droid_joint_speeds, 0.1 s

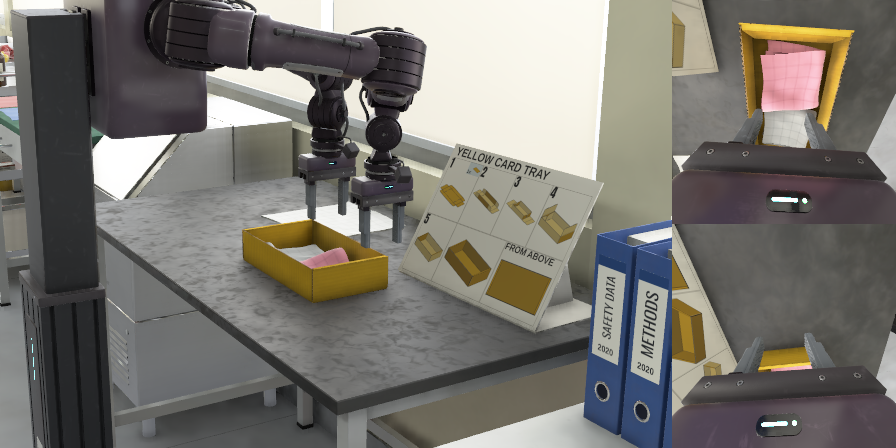R joints 81 29 -103 91 -73 -8 61, 470 -115 945, 0 0 -100, -100 -1 0, 59. L joints 81 28 -102 91 -74 -9 63, 467 103 947, 0 0 -100, -100 -1 0, 61. Torso joints 859. Base. Camera -502 -1755 1523, 45 85 -28, 88 -47 0

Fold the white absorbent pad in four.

[0.00, 0.01, 0.00, -0.01, 0.01, 0.01, -0.02, 0.47, 0.00, -0.03, 0.00, -0.03, -0.01, 0.01, 0.00, 0.45, 0.000, 0.084, 0.259, 0.04]
